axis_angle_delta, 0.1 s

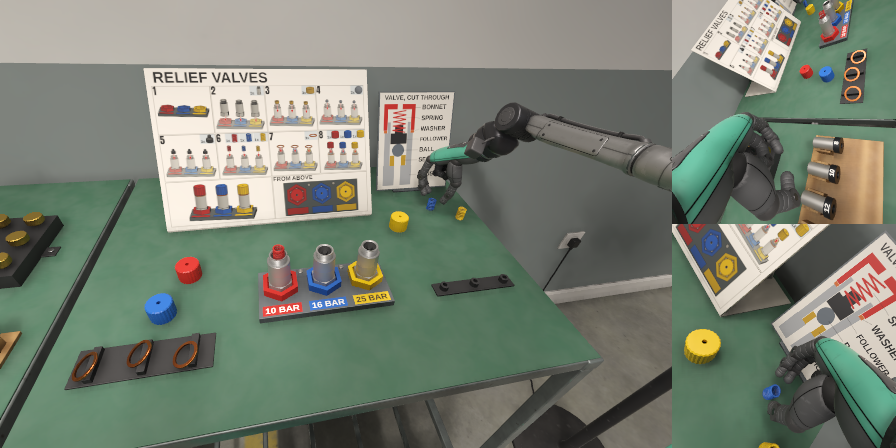R 622 -483 44, 0 0 -100, 94 34 0, 31, tips 15 24 124, 23 70 125, 7 69 126, -10 40 66, -21 39 59. L 521 361 152, 0 0 -100, -51 86 0, 13, tips 17 -27 107, 17 -67 108, 6 -43 74, -10 -41 66, -22 -40 59. Base. Head -22 31. Camera 151 -33 432, 71 -32 -63, -37 -93 6

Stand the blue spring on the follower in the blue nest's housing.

right position: 0.0 0.0 -1.1; rotation: 0.84 -0.20 0.51 0.2; gripper: 3.0; thumb: 0.0 -0.1 0.0; index: 0.0 -0.1 0.1; middle: 0.0 0.0 0.0; ring: 0.0 0.0 0.0; little: 0.0 0.0 0.0
left position: 0.0 0.0 0.0; index: 0.0 0.0 0.0; middle: 0.0 0.0 -0.1; ring: 0.0 0.0 0.0; little: 0.0 0.0 0.0
base: 0.0 0.0 0.0
head: 0.1 0.0
